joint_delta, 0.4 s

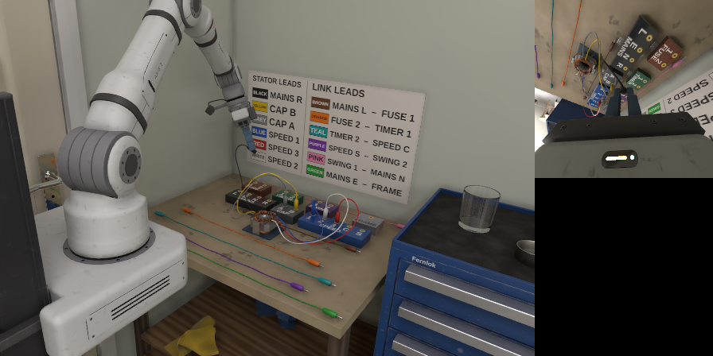R joints -18 43 84 -26 57 -94, 668 115 204, 9 -35 -93, 80 58 -15, 11. Torso joints 602. Base. Camera -376 -642 602, 78 52 -36, 56 -82 3

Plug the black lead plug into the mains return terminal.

R592558394676588342489 B500500500
